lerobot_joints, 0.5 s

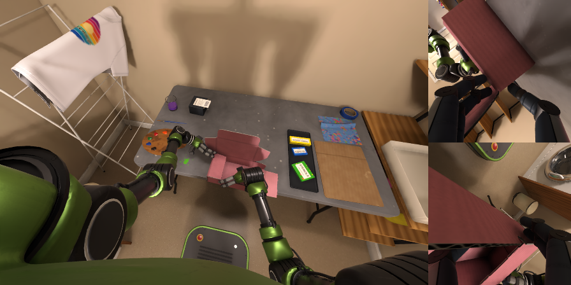R joints -23 -7 100 -2 -68 -103, 427 11 795, -5 63 -78, -69 54 48, 65, tips 0 -37 143, 12 42 146, -12 48 146. L joints 12 27 44 54 -75 -161, 561 115 833, -31 -93 -20, 69 -7 -73, 30, tips 0 22 145, 12 -30 147, -12 -20 146. Torso joints 656. Base. Camera 101 15 1650, 54 12 -83, 21 -98 0
{"right_j1.pos": -22.8, "right_j2.pos": -7.2, "right_j3.pos": 100.4, "right_j4.pos": -2.1, "right_j5.pos": -67.9, "right_j6.pos": -102.7, "right_grip.pos": 52, "right_thumb_x.pos": 0.0, "right_thumb_y.pos": -36.9, "right_thumb_z.pos": 143.3, "right_index_x.pos": 11.5, "right_index_y.pos": 42.4, "right_index_z.pos": 146.4, "right_middle_x.pos": -11.5, "right_middle_y.pos": 48.3, "right_middle_z.pos": 146.5, "left_j1.pos": 12.0, "left_j2.pos": 26.7, "left_j3.pos": 43.7, "left_j4.pos": 53.9, "left_j5.pos": -75.4, "left_j6.pos": -160.9, "left_grip.pos": 24, "left_thumb_x.pos": 0.0, "left_thumb_y.pos": 22.3, "left_thumb_z.pos": 145.2, "left_index_x.pos": 11.5, "left_index_y.pos": -30.1, "left_index_z.pos": 146.8, "left_middle_x.pos": -11.5, "left_middle_y.pos": -19.6, "left_middle_z.pos": 146.1, "t1.pos": 656.3, "forward.pos": 0.0, "left.pos": 0.0, "turn_left.pos": 0.0}

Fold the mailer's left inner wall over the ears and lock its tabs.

{"right_j1.pos": -22.5, "right_j2.pos": -6.6, "right_j3.pos": 97.9, "right_j4.pos": -0.6, "right_j5.pos": -68.3, "right_j6.pos": -102.7, "right_grip.pos": 57, "right_thumb_x.pos": 0.0, "right_thumb_y.pos": -45.6, "right_thumb_z.pos": 145.5, "right_index_x.pos": 11.5, "right_index_y.pos": 42.7, "right_index_z.pos": 146.4, "right_middle_x.pos": -11.5, "right_middle_y.pos": 43.3, "right_middle_z.pos": 146.7, "left_j1.pos": 12.1, "left_j2.pos": 14.9, "left_j3.pos": 63.1, "left_j4.pos": 53.2, "left_j5.pos": -68.2, "left_j6.pos": -154.7, "left_grip.pos": 24, "left_thumb_x.pos": 0.0, "left_thumb_y.pos": 23.9, "left_thumb_z.pos": 144.9, "left_index_x.pos": 11.5, "left_index_y.pos": -27.1, "left_index_z.pos": 146.8, "left_middle_x.pos": -11.5, "left_middle_y.pos": -20.3, "left_middle_z.pos": 145.8, "t1.pos": 655.2, "forward.pos": 0.1, "left.pos": -0.1, "turn_left.pos": 0.0}
